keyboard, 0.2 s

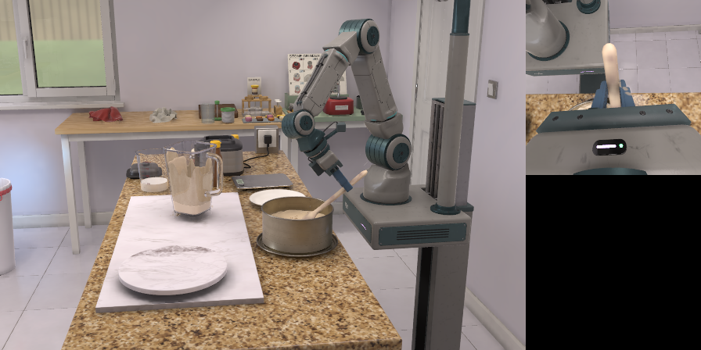R 227 478 1586, 61 79 11, 18 0 -98, 20. Base. Camera 669, 0 27 96, 100 1 0

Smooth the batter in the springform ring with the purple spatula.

> d4 w35 q15 x20
